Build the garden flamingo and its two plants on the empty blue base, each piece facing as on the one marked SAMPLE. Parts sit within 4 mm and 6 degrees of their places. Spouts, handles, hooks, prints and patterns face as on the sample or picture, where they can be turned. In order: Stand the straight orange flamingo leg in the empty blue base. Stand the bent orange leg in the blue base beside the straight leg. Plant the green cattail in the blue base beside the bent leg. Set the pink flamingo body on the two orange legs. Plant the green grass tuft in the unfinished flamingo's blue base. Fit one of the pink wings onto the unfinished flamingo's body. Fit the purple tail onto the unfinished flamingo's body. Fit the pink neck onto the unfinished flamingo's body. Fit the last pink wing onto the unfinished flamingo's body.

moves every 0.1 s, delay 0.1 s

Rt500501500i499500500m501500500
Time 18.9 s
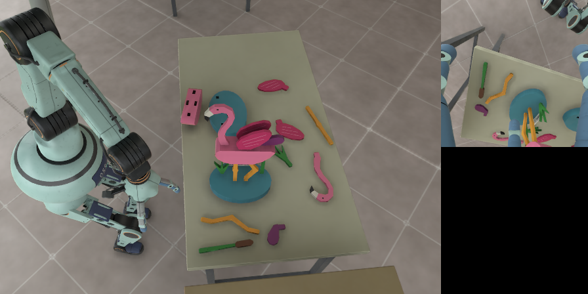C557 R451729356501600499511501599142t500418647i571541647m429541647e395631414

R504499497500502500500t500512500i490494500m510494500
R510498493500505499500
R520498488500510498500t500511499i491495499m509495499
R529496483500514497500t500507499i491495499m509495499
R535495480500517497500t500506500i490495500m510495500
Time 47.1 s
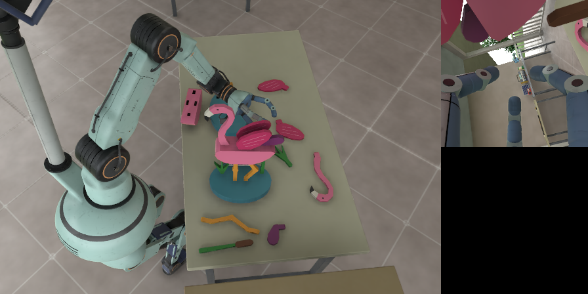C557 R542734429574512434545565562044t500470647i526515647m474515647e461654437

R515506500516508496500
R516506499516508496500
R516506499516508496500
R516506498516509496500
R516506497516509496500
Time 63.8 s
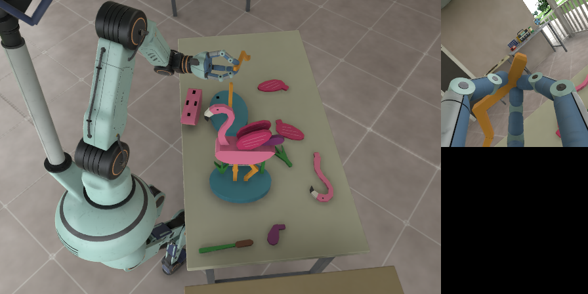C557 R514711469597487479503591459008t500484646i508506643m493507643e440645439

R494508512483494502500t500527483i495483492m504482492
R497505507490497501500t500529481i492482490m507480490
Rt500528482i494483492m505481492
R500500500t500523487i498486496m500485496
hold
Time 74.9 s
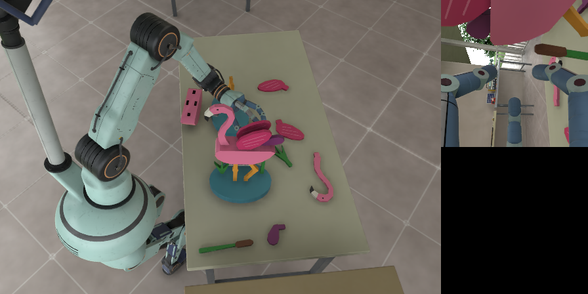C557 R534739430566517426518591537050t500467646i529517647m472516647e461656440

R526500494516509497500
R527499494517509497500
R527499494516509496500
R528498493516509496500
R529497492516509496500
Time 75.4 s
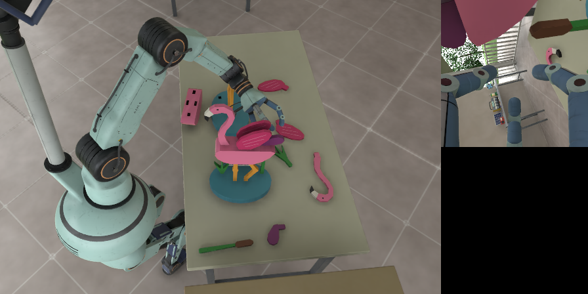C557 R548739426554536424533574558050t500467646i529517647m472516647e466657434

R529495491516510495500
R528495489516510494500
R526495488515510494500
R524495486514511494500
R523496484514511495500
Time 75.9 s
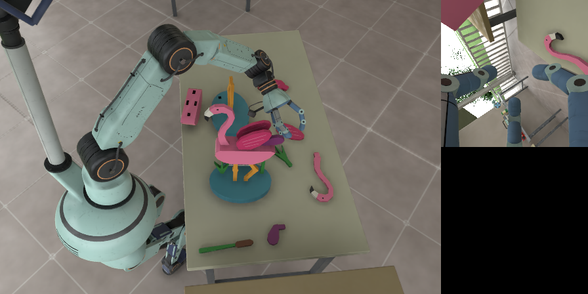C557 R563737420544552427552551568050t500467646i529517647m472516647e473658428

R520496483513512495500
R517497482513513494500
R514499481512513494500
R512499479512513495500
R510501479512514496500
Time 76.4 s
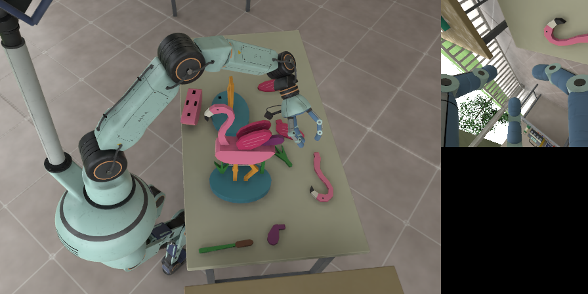C557 R572736409533565432573528563050t500467646i529517647m472516647e478660422

R508502478512515496500
R506504478511515496500
R504505479511515497500
R502507479511516498500
R501508478511516497500
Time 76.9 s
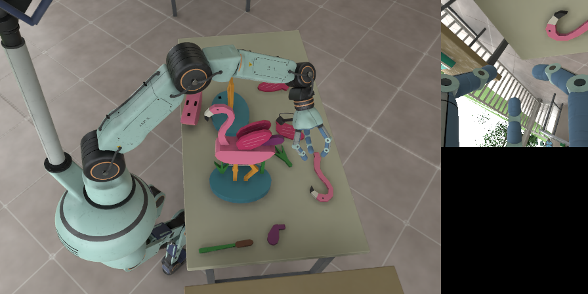C557 R575738398520578440590510543050t500467646i529517647m472516647e483662414

R499509478510516498500
R497510479510516498500
R495511480510516498500
R494511479510516498500
R493512479510516499500
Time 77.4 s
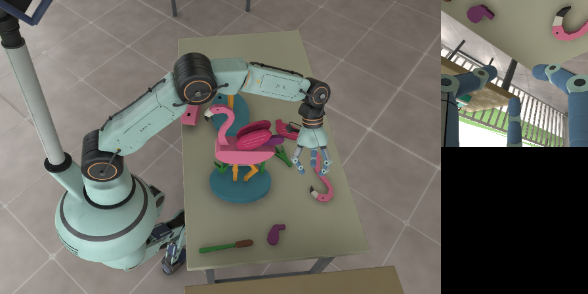C557 R573744387508587452599500515050t500467646i529517647m472516647e486663406

R492513480510516499500
R490514480509517498500
R489514480509517498500
R488514480509517499500
R487515480508517498500
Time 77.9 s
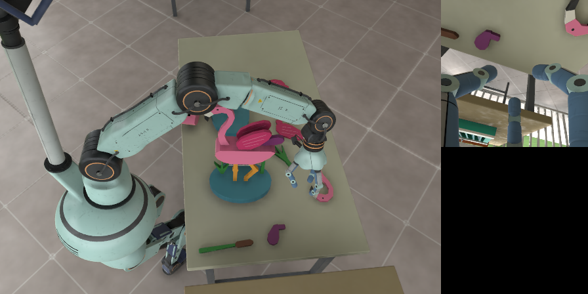C557 R567752376498595468598496483050t500467646i529517647m472516647e487662398

R485516480507517498500
R484515480507518498500
R483515480507518498500
R482515480507518497500
R480515481506518497500
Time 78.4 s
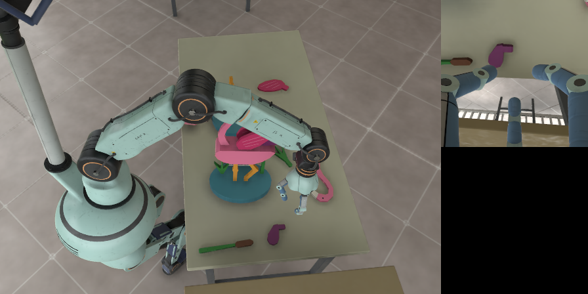C557 R558761366494598482587497451050t500467646i529517647m472516647e486659390

R479516481505518498500
R478516481505518498500
R477515482505518497500
R475515483504518497500
R476514484503517498500
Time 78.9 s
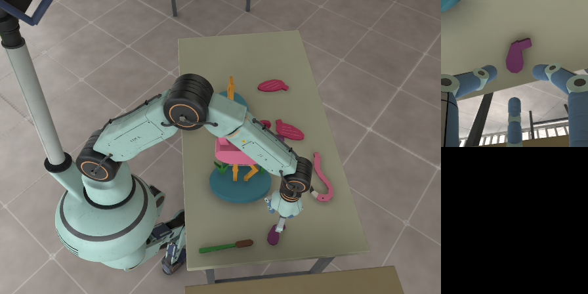C557 R546769356496600494565498424050t500467646i529517647m472516647e482656383

R485508490501511499500
R495503496500504500500
hold
hold
R488507494501508499500
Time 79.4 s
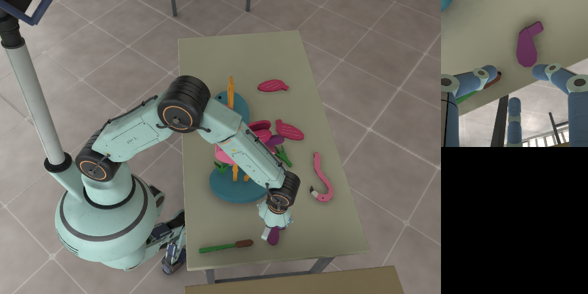C557 R541772353497600497554499416050t500467646i529517647m472516647e481655382

R475513487502516498500
R469515484502519498500
R468517485501519498500
R469519487500518499500
R471521489500516499500
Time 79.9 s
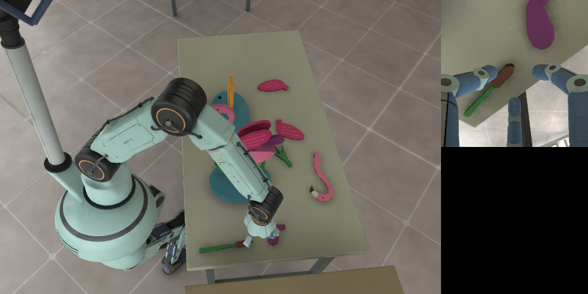C557 R527780346500600500527500404050t500467646i529517647m472516647e478652377

R481521494500509500500
R493518498500503500500
R499511500
R500504500
hold
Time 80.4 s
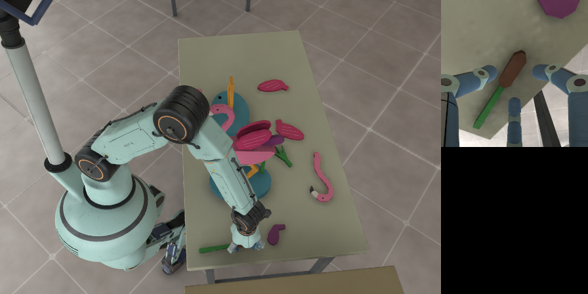C557 R520789344500600500515500401050t500467646i529517647m472516647e480655374

R500500500
R500501500
R502508500
R504514499
R503513499
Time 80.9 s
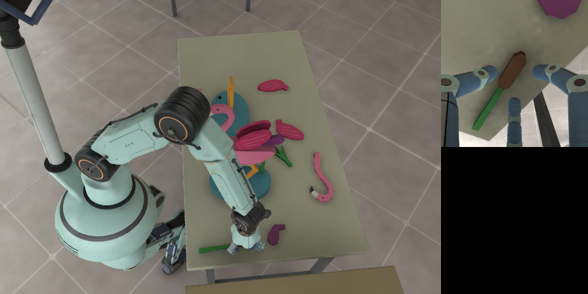C557 R520790344500600500515500401050t500467646i529517647m472516647e481656374

R501509500
R500505500
hold
hold
Rt500505500i496498500m505497500
hold
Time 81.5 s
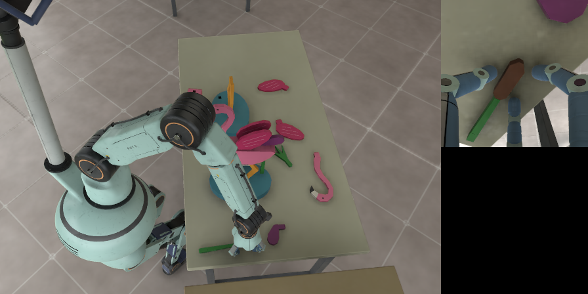C557 R521794344500600500515500401049t500467646i529516647m472516647e483659373

Ri495498500
Rt500505500i496498500m505498500
Ri496498500m504498500
Rt500504500i496498500m504498500
Rt500504500i496498500m504497500
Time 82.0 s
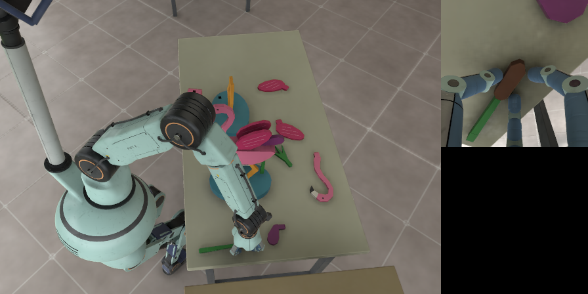C557 R521794344500600500515500401034t500476646i523513646m479512647e483659373

Rt500504500i496498500m504497500
Rt500505500i496498500m504497500
Rt500501500i500499500m501499500
Rt500504498i495496498m506497497
Rt500508496i490493495m511493495
Rt500511495i487492494m513492493
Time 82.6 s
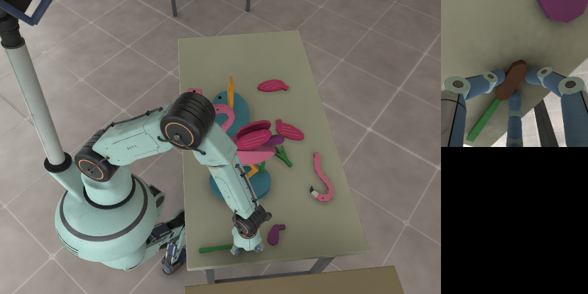C557 R521794344500600500515500401026t500478647i519511646m483511646e483659373

Rt500511495i491493495m509492495
R500499500t500512495i496493497m504492497
R500496500i500493499m500492499
R500492500i501493499m499491499
R500488500
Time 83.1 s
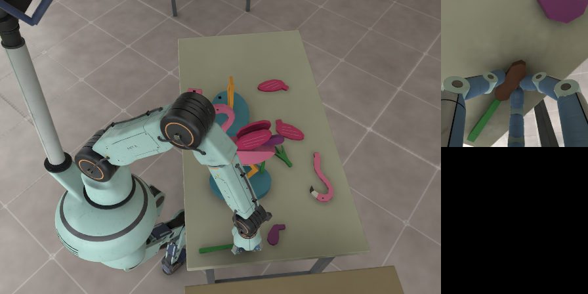C557 R521793344500600500515500401017t500479646i511510643m490510644e482658373

R500486500i501492499m499490498
R500486500
R500490500i502492499m499490498
hold
Rt500513494i503492499m498490498
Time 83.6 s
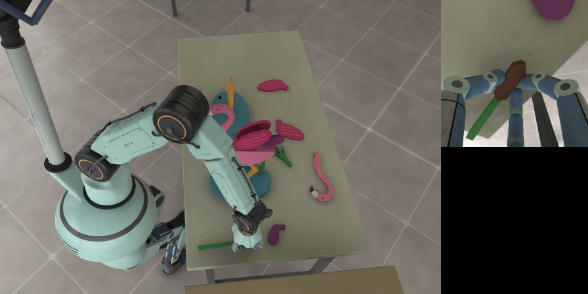C557 R521787344500600500515500401017t500478647i511509643m490509644e479654374

hold
Rt500514494i504491500m497490499
R502495501499499500500t500522488i498487496m503487495
R505486501498498499500t500525487i496486495m505485494
R511474504497497498500t500523488
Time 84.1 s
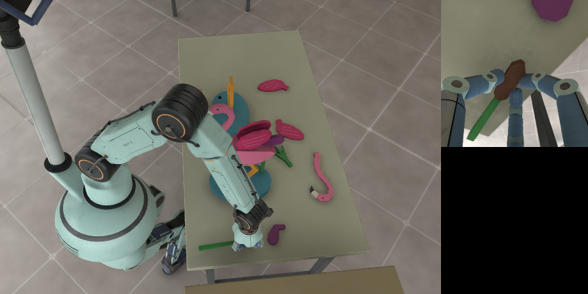C557 R522784344501600499516498401016t500478646i511508644m490508644e478653376

R518462508495494496500t500521490m505484494
R523456511494492495500i497486495m504484494
R524454513493491494500t500522489m503484494
R523453514492490494500
R521453516491490494500i499485495
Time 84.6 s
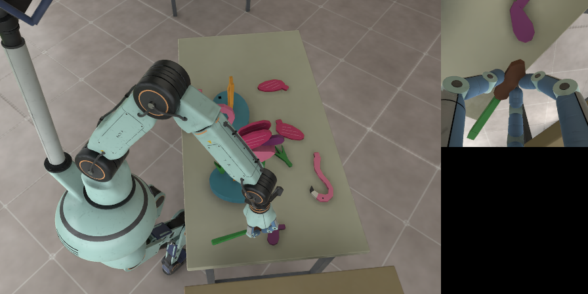C557 R534761349511599487530484406016t500478646i511508644m490508644e467643386

R520454517491490494500
R519453519491490494500
R516453520491490494500
R514452521490489494500t500520491i486491491m514490490
R512453522490489494500
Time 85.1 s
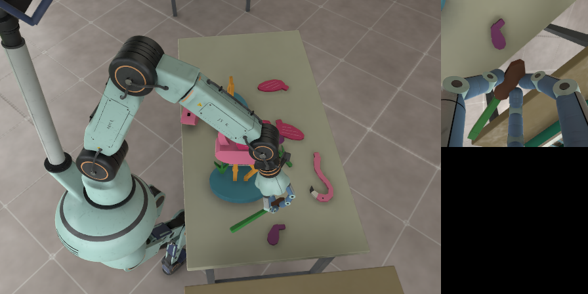C557 R544734359526593473545464418016t500478646i511508643m491508644e454635396

R510453523490489495500
R508453524489489495500i493489493m508488493
R506453524488489495500
R504455524487488496500i491489493m509489492
R502457524486488497500
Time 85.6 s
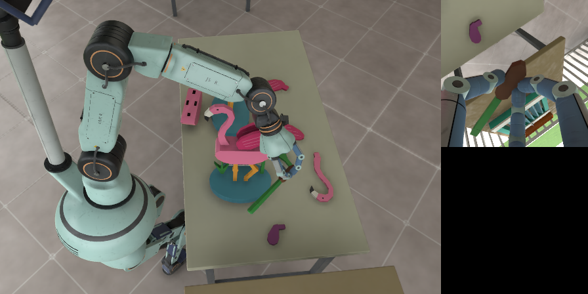C557 R549708372541583461556444440013t500479646i507509642m495509642e440631402

R500464522486489498500
R500471520485489500500
R500476519484489502500
R499482517484490503500
R498487515485491504500
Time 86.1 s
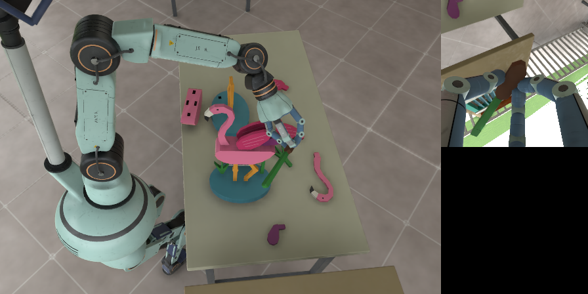C557 R549692383549570448567432471013t500479646i507509642m495509642e434630404

R499491513485491505500
R500495513484491506500
R500498513484492506500
R500500512484493507500
R500501512484493507500
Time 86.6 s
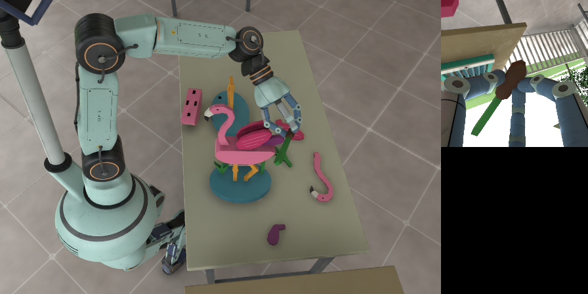C557 R549689389550559437577437502013t500479646i507509642m495509642e437631406

R501502513484493507500
R500504513484493508500
R500505513484493508500
R500506513484493508500
R500507514484494508500
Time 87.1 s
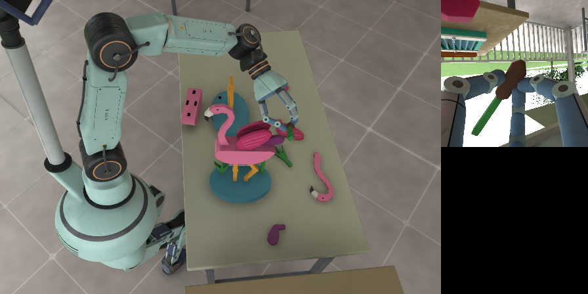C557 R549691396551546428584454530013t500479646i507509642m495509642e442633409

R500506515485494507500
R500507515484494508500
R499507516484494508500
R498508517484494508500m508488493
R498508517484494508500
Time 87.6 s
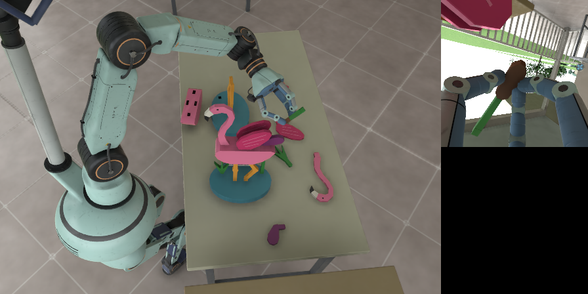C557 R549694405553532422585479549013t500479646i507509642m495509642e448636415

R497507518484494507500
R497507519484494507500
R496508520484494508500
R495508520484494508500
R494507521484494507500
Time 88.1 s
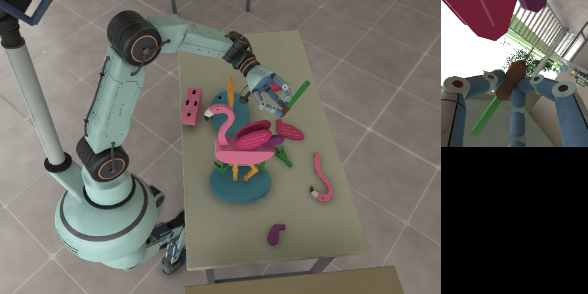C557 R547698415559517421579509561013t500479646i507509642m495509642e452641422

R494508521484494507500
R493507522484494507500
R491506523483494507500
R489506524483494507500
R489507524483494507500
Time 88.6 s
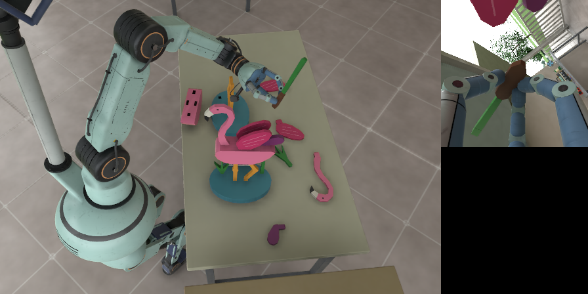C557 R543701428566502425568539562013t500479646i507509642m495509642e453645429

R488506524484494506500
R487505524484494506500
R485505524483495506500
R485505524483495507500
R485504524484494507500
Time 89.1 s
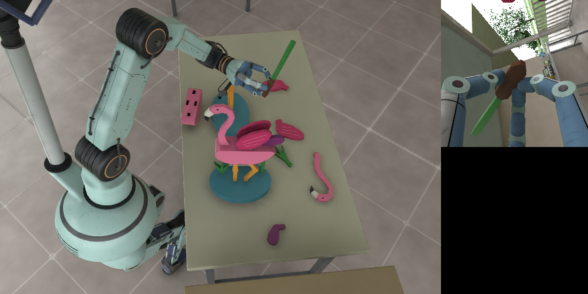C557 R537704442575489434555565552013t500479646i507509642m495509642e452648436

R484504523484495507500
R483505522483495506500
R483505521483495506500
R484504520484495507500
R484504520483496507500
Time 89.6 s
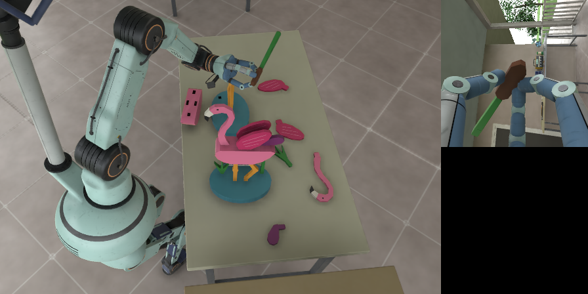C557 R528706455583482447540585533013t500479646i507509642m495509642e449650441

R484505519483496507500
R485506518483496507500
R486506517483496507500
R487506516483496507500
R488506516483496507500
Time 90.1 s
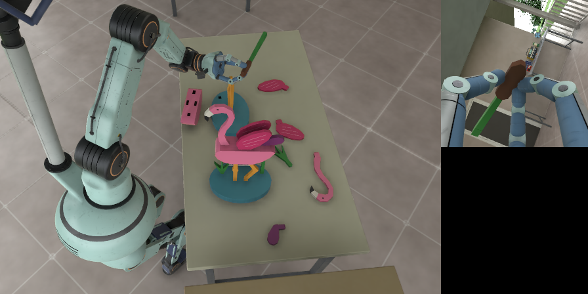C557 R520709465589479460526597506013t500479646i507509642m495509642e445651444

R488507515483496506500
R489507515483497506500m507488494
R490507515483497506500
R491508514483497506500
R491509513483496506500
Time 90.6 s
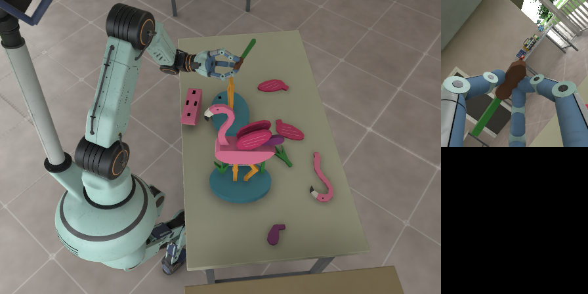C557 R515713473594479471515597478013t500479646i507509642m495509642e443652447

R491510513482496506500
R492510513482497506500
R492510514482497505500
R493510513483496505500
R495508509487497504500
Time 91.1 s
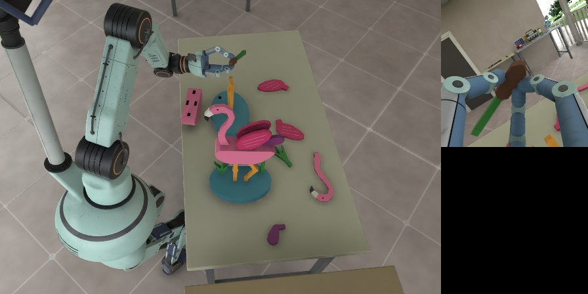C557 R511719482598483485506584445013t500479646i507509642m495509642e440653450

R497503504493499501500
hold
hold
R500500500
R498503503497499501500
R495507508489497503500
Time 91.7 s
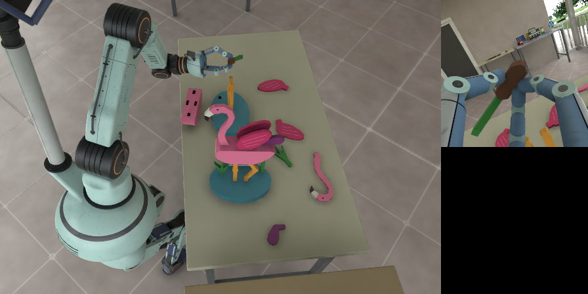C557 R510720483598484487506580440013t500479646i507509642m495509642e440654450

R493510511483497504500
R493512512482497504500
R493512513482496503500
R493513512482495503500
R493513511482496503500
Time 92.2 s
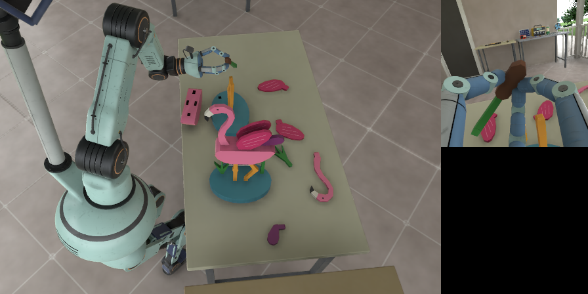C557 R506726490599489498505558418013t500479646i507509642m495509642e438656453

R493513511482496502500
R492514511482495502500
R492515511482495502500
R492515511482495502500
R493516511482495501500
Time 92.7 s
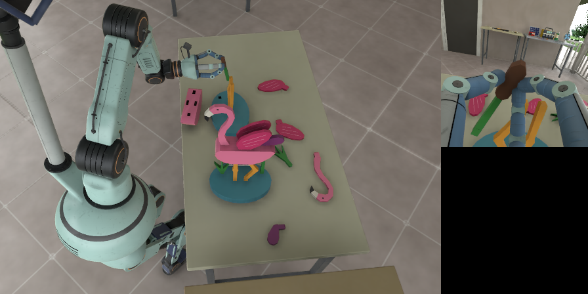C557 R502734496599495510511527404013t500479646i507509642m495509642e437658456

R493519510482495501500
R493521509483495501500
R494521507487496501500
R496521504492498501500
R498515502497499500500
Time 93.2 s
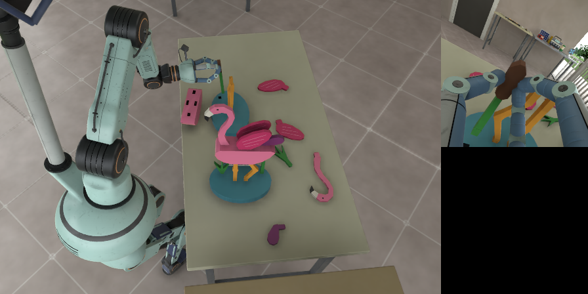C557 R499745501598501518518499402013t500479646i507509642m495509642e437663460

R500507501
hold
hold
hold
R500500500500500502500
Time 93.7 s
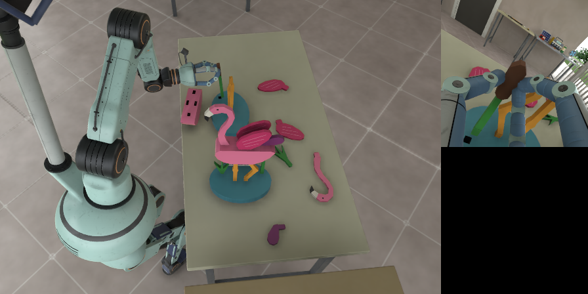C557 R499748502598501519519498402013t500479646i507509642m495509642e437665461

R500501500501500503500
R501501500502500504500
R501501500502501504500i491489492m506487493
R501501500501501504500
R501501500501500503500
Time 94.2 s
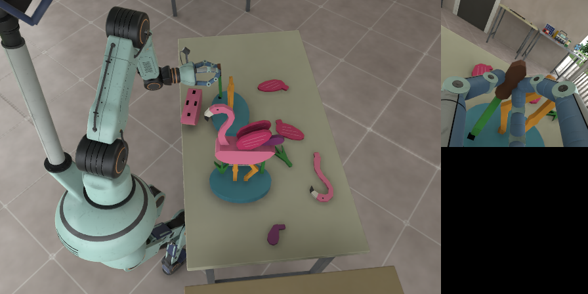C557 R499748502598508518518501402012t500479646i506509642m495509642e437663460

R501500500501500502500
hold
R500500500
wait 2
R500503500499499500500
R499505500
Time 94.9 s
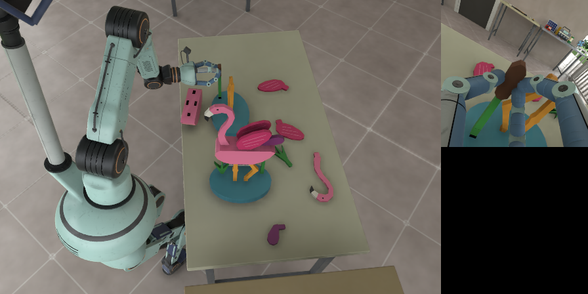C557 R499749502598509519518502402012t500479646i506509642m495509642e437662459

R500506500499499500500
R500505500
R500505500
R500504500
R500503500
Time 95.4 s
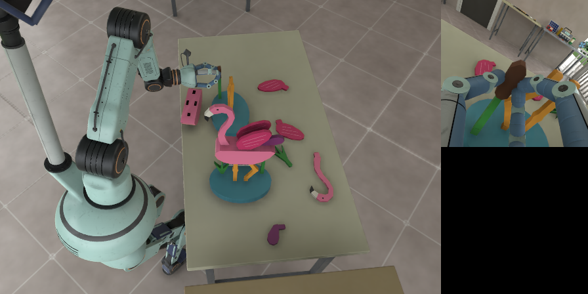C557 R499751502598509519519501402012t500479646i506509642m495509642e437664460

hold
hold
hold
R500503500t500527485i483485485m515482486
R500506500t500531481i479482480m519480481
R500508500t500533480i477481478m521479480
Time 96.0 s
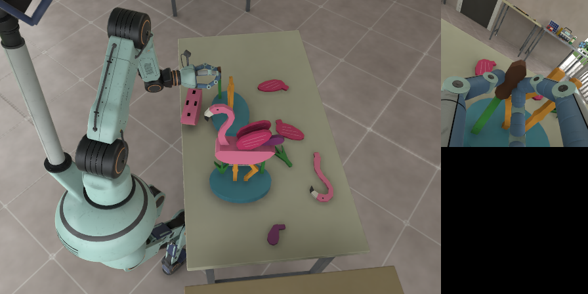C557 R499753502598509519519501402012t500479646i506509642m495509641e438665461

R500509500i477481479
R500509500
R501509500m522481478
R501508499
R500508499
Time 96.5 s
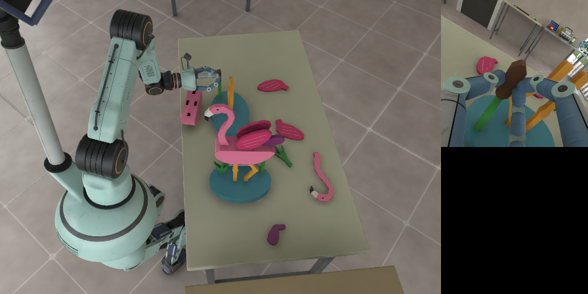C557 R499757502598509519519501402012t500480646i506509642m496509642e438668464

hold
Rm522480478
Ri477481478
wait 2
R501502499499501501500
R501501499500502501500t500525487i482485485m518485485
Rt500509497i493494496m506494496
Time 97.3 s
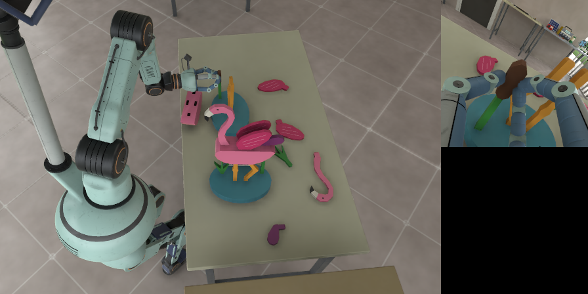C557 R499757502598509518518502402012t500480646i506510642m496510642e438669464

R500501500t500499500i501500500m499500500
Rt500497500i503502500m498502500
Rt500496499i504502500m496502500
Rt500487499i515506502m483506502
Rt500487500i516505504m481505504
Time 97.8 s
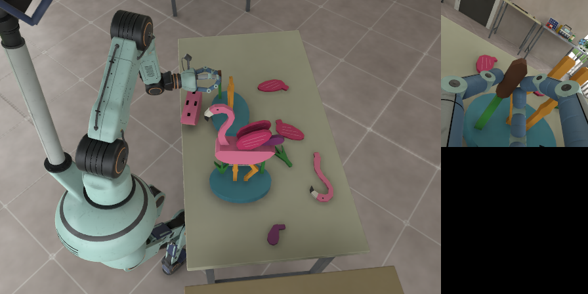C557 R499757502598510518518502402024t500473646i512512643m490512643e438669464

Rt500494500i515504503m483504503
Ri509502502m490502502
Rt500502500
R499499499m497501501
R492499498
